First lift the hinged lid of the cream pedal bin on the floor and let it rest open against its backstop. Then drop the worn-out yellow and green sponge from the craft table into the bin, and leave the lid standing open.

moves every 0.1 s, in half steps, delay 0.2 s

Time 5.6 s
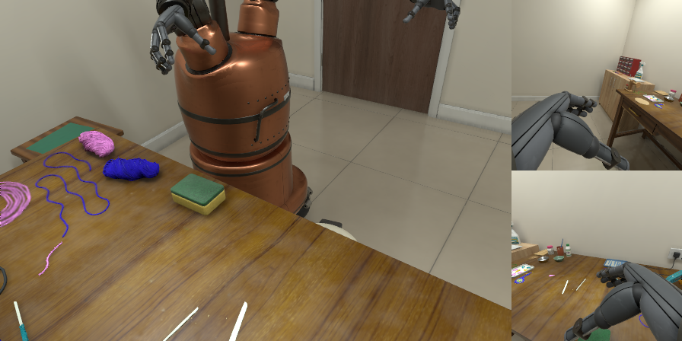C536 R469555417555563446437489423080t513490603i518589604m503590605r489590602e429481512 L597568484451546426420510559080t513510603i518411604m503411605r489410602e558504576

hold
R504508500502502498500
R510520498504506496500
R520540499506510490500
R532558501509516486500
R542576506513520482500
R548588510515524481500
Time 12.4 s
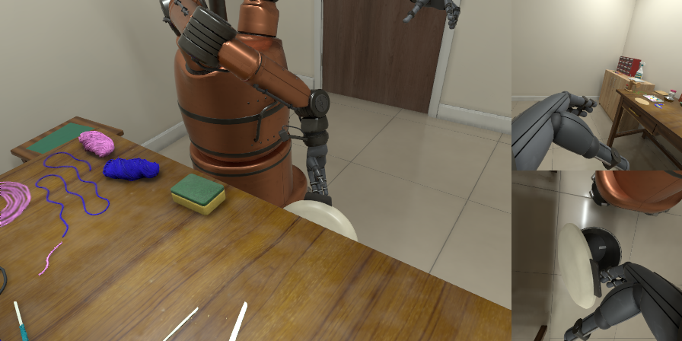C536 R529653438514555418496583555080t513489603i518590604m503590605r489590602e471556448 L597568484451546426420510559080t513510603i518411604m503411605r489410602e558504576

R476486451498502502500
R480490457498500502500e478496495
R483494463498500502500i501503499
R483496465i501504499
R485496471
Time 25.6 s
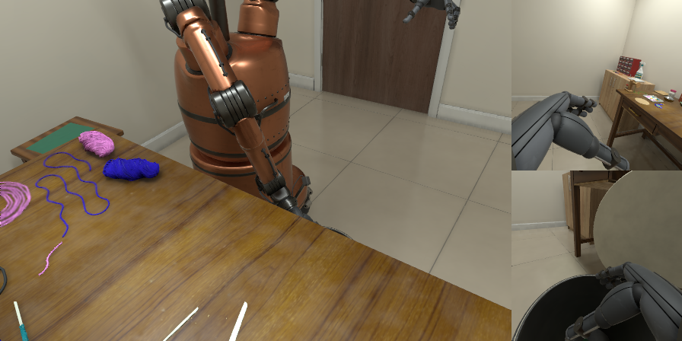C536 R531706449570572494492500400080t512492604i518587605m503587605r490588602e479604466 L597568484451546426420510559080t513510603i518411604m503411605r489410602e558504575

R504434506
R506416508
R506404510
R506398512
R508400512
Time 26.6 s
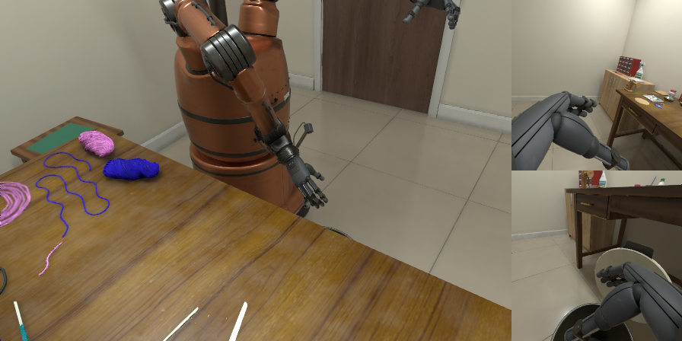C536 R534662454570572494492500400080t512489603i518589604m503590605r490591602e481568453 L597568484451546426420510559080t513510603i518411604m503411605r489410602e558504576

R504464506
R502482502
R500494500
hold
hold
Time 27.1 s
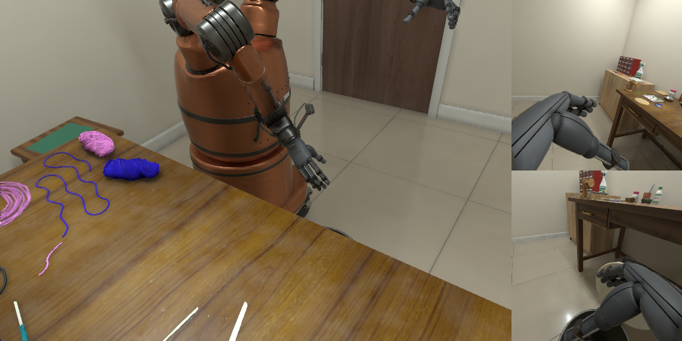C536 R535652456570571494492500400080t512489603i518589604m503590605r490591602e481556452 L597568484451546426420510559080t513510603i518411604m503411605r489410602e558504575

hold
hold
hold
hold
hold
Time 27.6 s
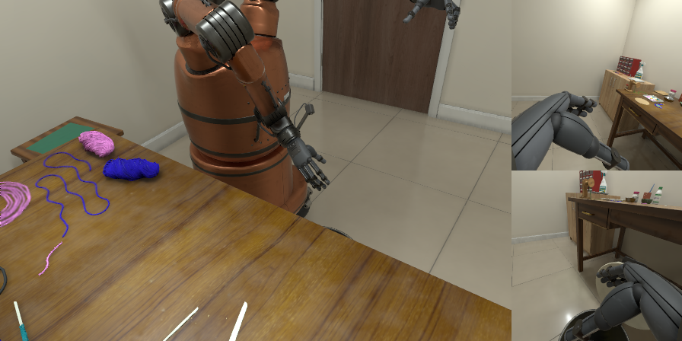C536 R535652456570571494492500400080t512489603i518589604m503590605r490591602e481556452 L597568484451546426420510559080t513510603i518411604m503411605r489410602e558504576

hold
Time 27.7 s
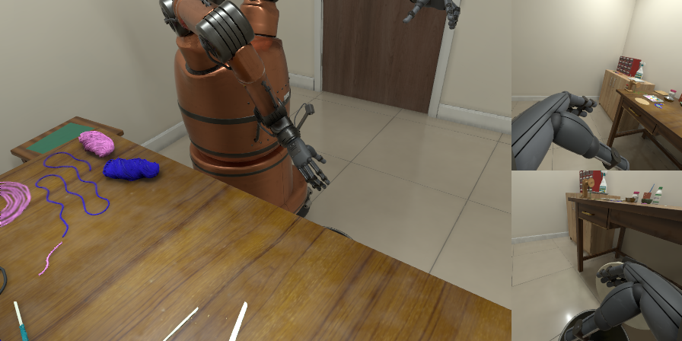C536 R535652456570571494492500400080t512489603i518589604m503590605r490591602e481556452 L597568484451546426420510559080t513510603i518411604m503411605r489410602e558504576

hold
hold
hold
hold
hold
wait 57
done
